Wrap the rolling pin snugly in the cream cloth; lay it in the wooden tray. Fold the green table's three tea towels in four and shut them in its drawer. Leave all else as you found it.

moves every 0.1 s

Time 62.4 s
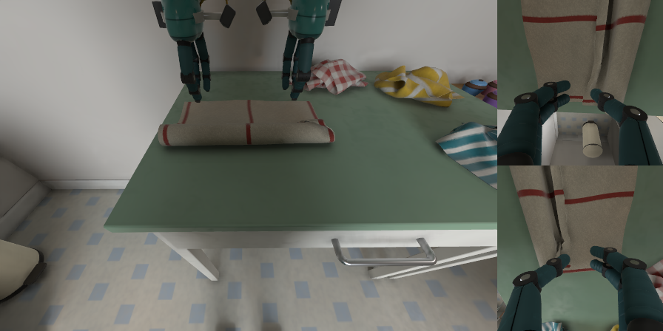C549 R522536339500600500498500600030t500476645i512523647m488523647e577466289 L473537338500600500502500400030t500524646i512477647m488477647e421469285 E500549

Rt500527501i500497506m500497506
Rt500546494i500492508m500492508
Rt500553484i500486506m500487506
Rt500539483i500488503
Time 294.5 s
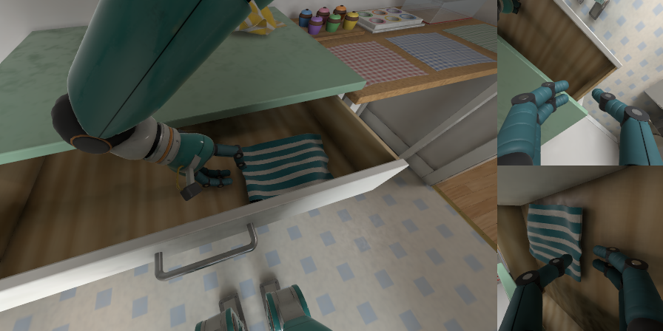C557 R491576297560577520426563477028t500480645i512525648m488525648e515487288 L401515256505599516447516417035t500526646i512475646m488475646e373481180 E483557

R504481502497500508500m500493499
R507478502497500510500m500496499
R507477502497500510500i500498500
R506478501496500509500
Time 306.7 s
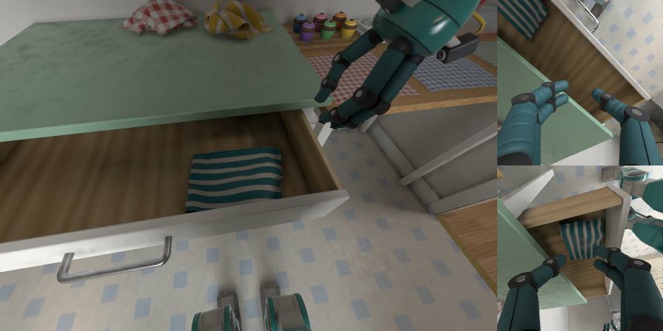C557 R530537303457590493501493400041t500471645i512528647m488528647e622474274 L405515270507599515435516425035t500526646i512475646m488475646e367481199 E491557

hold
hold
hold
R507496502499505498500 L512504505499505500500e498491510
R514493503497511495500 L524509510498510501500e499492523
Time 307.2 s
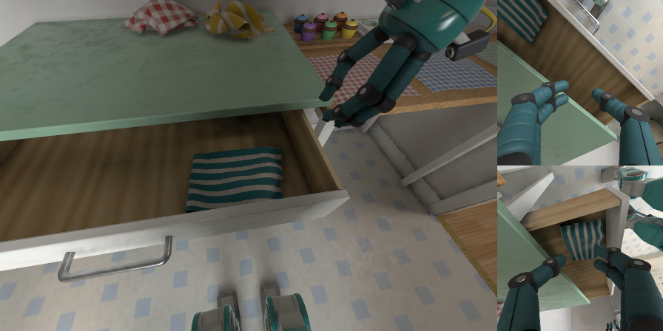C557 R532536303458591495495492400041t500471645i512528647m488528647e623473274 L409516272507599514431515429035t500526646i512475646m488475646e367479201 E491557

R517493504496513494500 L528510512498511501500
R516494503496512494500 L528511512498511500500
R516493503496512494500 L527511511498512500500
R516493503496513495500 L527511511498512501500
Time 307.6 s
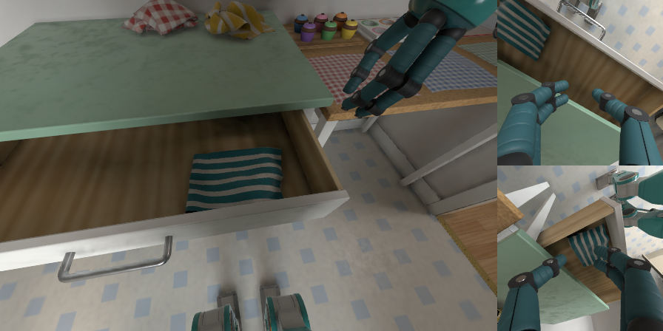C557 R539533305466594497475488404041t500471645i512528647m488528647e625468272 L421521277509599509420512441035t500526646i512475646m488475646e369483215 E491557

R516493503496513494500 L528511512499511501500e510505530
R516493504496512494500 L528511511499511500500e510502529
R516493504496512494500 L527511511498512500500e513508529
R516494503496513494500 L527511511498512500500e515505530
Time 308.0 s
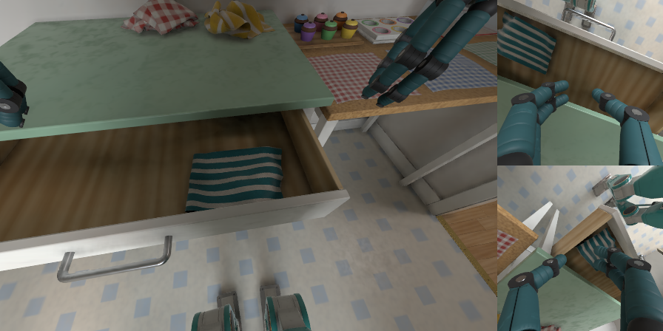C557 R547530306474596497456485412041t500471645i512528647m488528647e626464271 L433526282509599504411510456035t500526646i512475646m488475646e374486228 E491557

R515492504497513495500 L527510511498511501500e514500529
R516493503497512495500 L526511511498510501500e516503526
R518494503497511495500 L523514509499509500500e515510518
R518493504498511497500 L518516507501506499500e511512510
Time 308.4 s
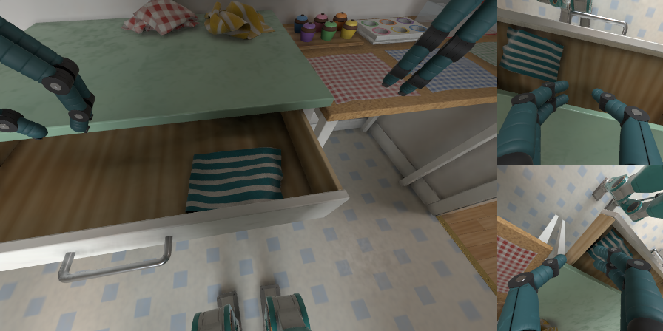C557 R554528308480598497439486422041t500471645i512528647m488528647e628460269 L443532286509600501405509469035t500526646i512475646m488475646e381488239 E491557

R518493505498512498500 L515518505501505499500
R519493505499511497500 L515517505501505499500
R519492505499511497500 L516517507501505499500
R518493504498511498500 L515518506501504499500
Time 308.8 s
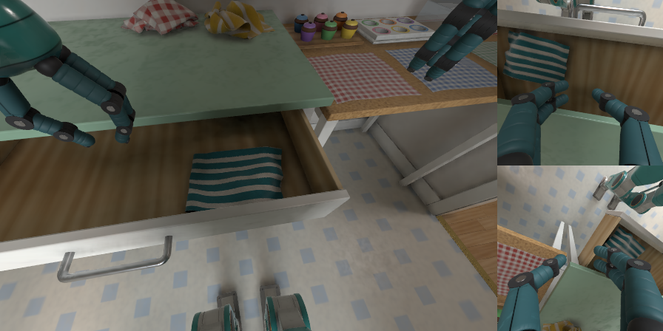C557 R561524310483599498428487432041t500471645i512528647m488528647e630456266 L449539289510599502404510475035t500526646i512475646m488475646e386493243 E491557

R519493504498511498500 L515518506501505499500
R519493504499511497500 L516518506501505499500
R519493504499511497500 L515517506501505499500
R519492505499511498500 L515517506501505499500
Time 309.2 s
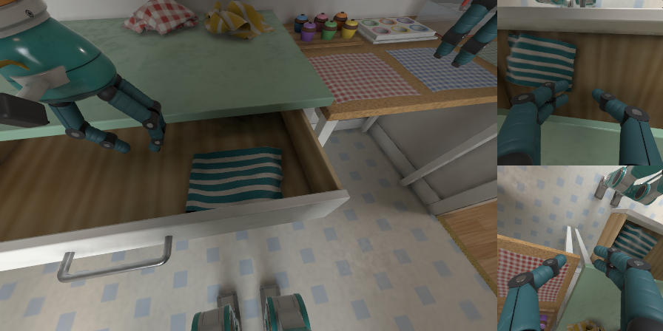C557 R571521312487599499416488448041t500471645i512528647m488528647e632453262 L457548292512599502402512484035t500526646i512475646m488475646e391498246 E491557

R518492505499511498500 L516518505501505499500
R518493505498511497500 L515518505501505499500
R518493505498511497500 L515517506501504499500
R517493504499511498500 L514516506501504499500
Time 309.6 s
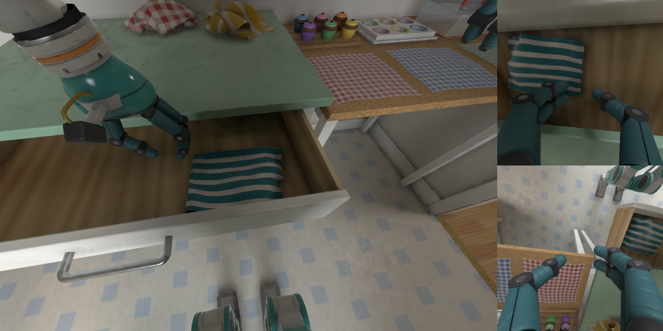C557 R579518315490600499408491463041t500471645i512528647m488528647e634450260 L464555294513599502401514490035t500526646i512475646m488475646e396502248 E491557

R511496502 L509510504
R504499501500502499500
hold
hold
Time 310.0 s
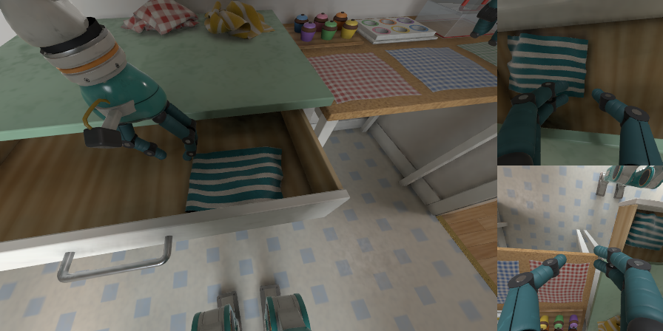C557 R581517315491600499406491467041t500471645i512528647m488528647e634449259 L465557295514599502401514492035t500526646i512475646m488475646e398503249 E491557

hold
hold
R500499500 L500499500
hold
L500499500
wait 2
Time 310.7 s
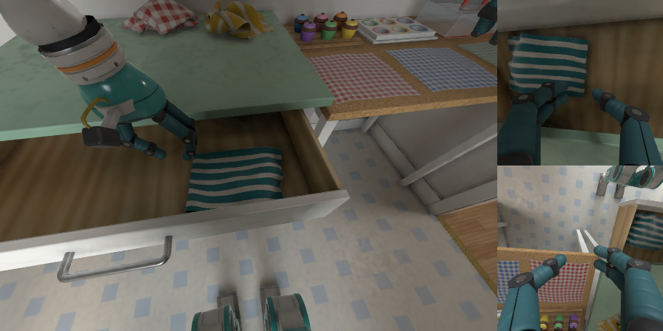C557 R581517315491600499406492467041t500471645i512528647m488528647e634449259 L465557295514599502401514492035t500526646i512475646m488475646e398503249 E491557

L502507500
L504515499
L505518499500501500500
L504517500
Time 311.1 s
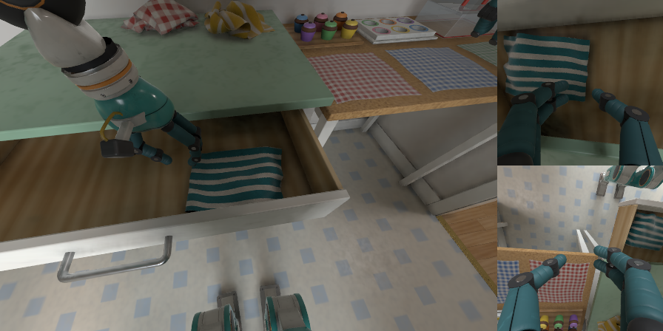C557 R581517315491600499406492467041t500471645i512528647m488528647e634449259 L466562295514599502401514492035t500526646i512475646m488475646e400505249 E491557

L504516499
L504516499
L504517500
L504517499
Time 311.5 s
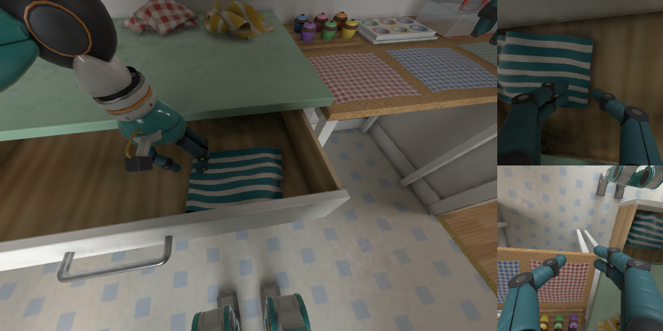C557 R581517315491600499406492467041t500471645i512528647m488528647e634449259 L468569295514599502401514492035t500526646i512475646m488475646e402508248 E491557

L503514499
L501511500
L500510500
L500511500
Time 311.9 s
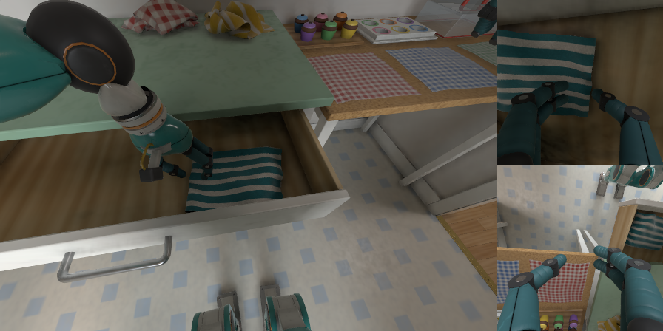C557 R581517315491600499406492467041t500471645i512528647m488528647e634449259 L469575295514599502401514492035t500526646i512475646m488475646e404510247 E491557

L500511500
L500510500
L500506500
hold
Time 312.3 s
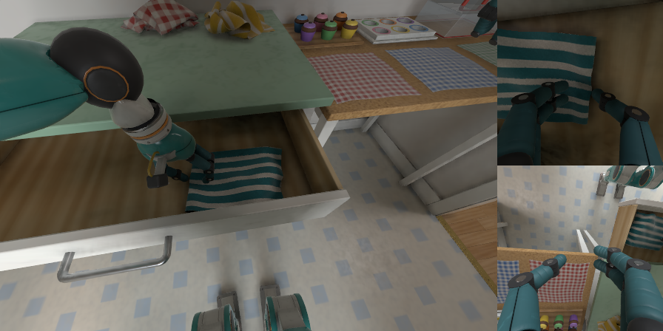C557 R581517315491600499406492467041t500471645i512528647m488528647e634449259 L469579295514599502401514492035t500526646i512475646m488475646e405512246 E491557

hold
L500503500
L500506500
hold
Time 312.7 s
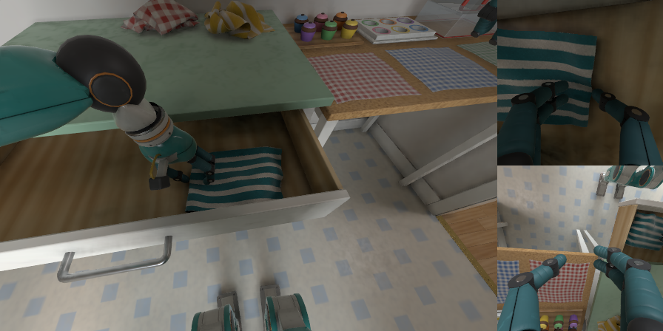C557 R581517315491600499406492467041t500471645i512528647m488528647e634449259 L469580295514599502401514492035t500526646i512475646m488475646e405512246 E491557

hold
hold
L500503500
L500505500
hold
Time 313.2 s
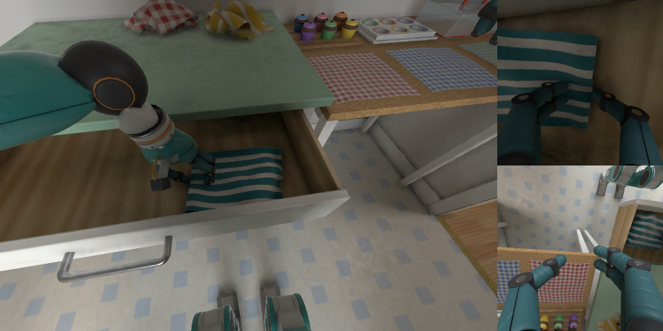C557 R581517315491600499406492467041t500471645i512528647m488528647e634449259 L469582295514599502401514492035t500526646i512475646m488475646e405513246 E491557

hold
L500503500
L500505500
L500505500
L500505500
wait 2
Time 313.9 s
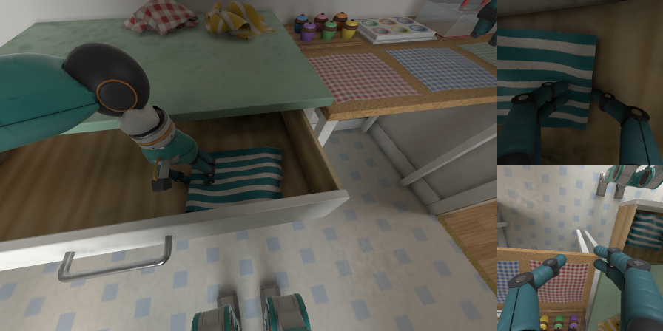C557 R581517315491600499406492467041t500471645i512528647m488528647e634449259 L469582295513599502401513492033t500525645i512475646m488475646e405513246 E491557

L502505500499500506500
L502505500498500511500
L502504500499500508500t500502501
Lt500502501i500499501
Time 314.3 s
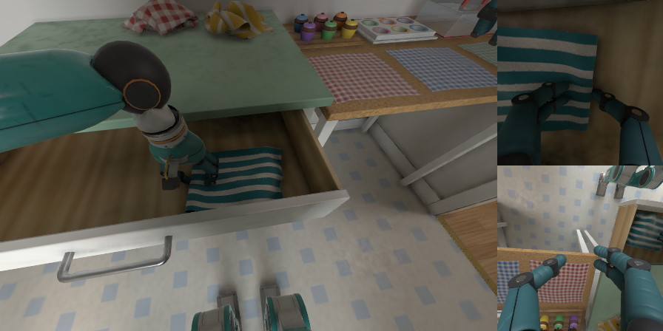C557 R581517315491600499406491467041t500471645i512528647m488528647e634449259 L469582295503600500400503492033t500526646i512476646m488476646e410512250 E491557

Lt500501500
Lt500499500
Lt500495499i500502501m500502501
Lt500494500i500503501m500503501
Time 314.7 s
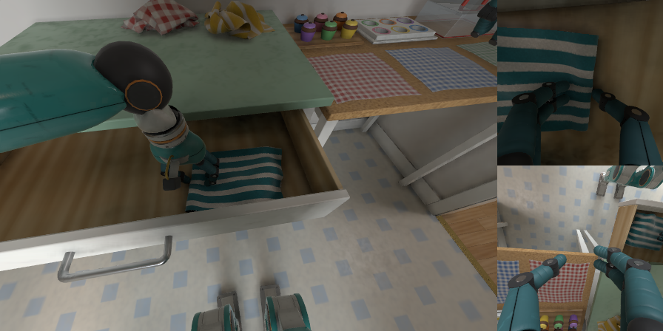C557 R581517315491600499406492467041t500471645i512528647m488528647e634449259 L469582295503600501400503492032t500526646i512477646m488477646e410512250 E491557

Li500503501m500503501
Lt500495500i500504500m500504500
Lt500494500i500504500m500505500
Lt500494500i500504500m500505500
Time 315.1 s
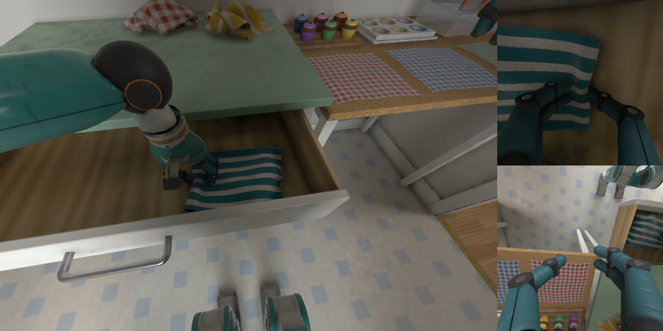C557 R581517315491600499406492467041t500471645i512528647m488528647e634449259 L469582295503600501400503492024t500520646i512479646m488479646e410512250 E491557

Lt500494499i500504500m500505500
Lt500494499i500504500m500505500
Lt500494499i500504500m500505500
Lt500494500i500504501m500505500
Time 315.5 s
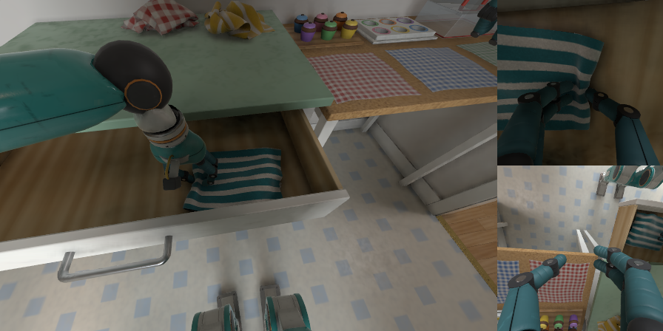C557 R581517315491600499406492467041t500471645i512528647m488528647e634449259 L469582295503600501400503492017t500515646i512482646m488482647e410512250 E491557

Lt500494500i500504501m500501500
Lt500494500i500505500
Lt500494500i500506500m500499500
Lt500494500i500501500
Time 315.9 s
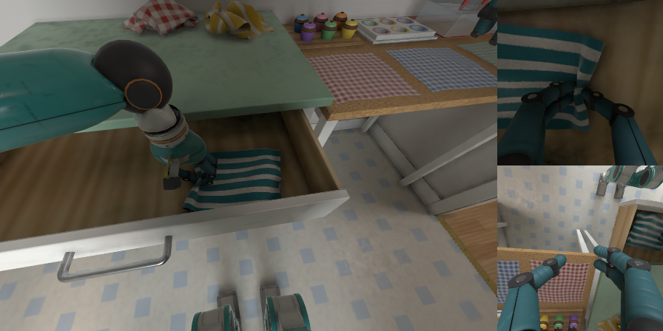C557 R581517315491600499406491467041t500471645i512528647m488528647e634449259 L470582295503600501400503492008t500509646i512486647m488483646e410512250 E491557

Lt500494499
Lt500493499
Lt500491495i500508498m500506498
Lt500484491i500514495m500513496
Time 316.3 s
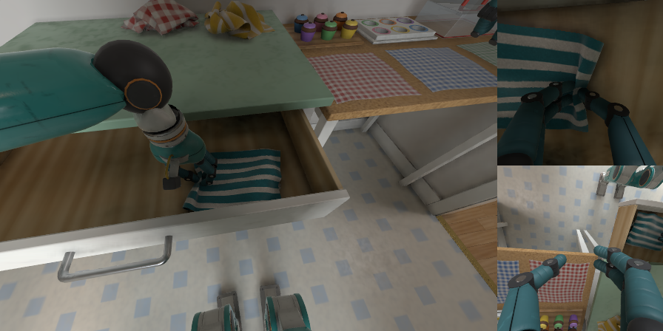C557 R581517315491600499406492467041t500471645i512528647m488528647e634449259 L469582295503600501400503492001t500503645i512486646m488485646e410512250 E491557

Lt500479486i500520492m500519493
Lt500481488m500515494
hold
Lt500482489
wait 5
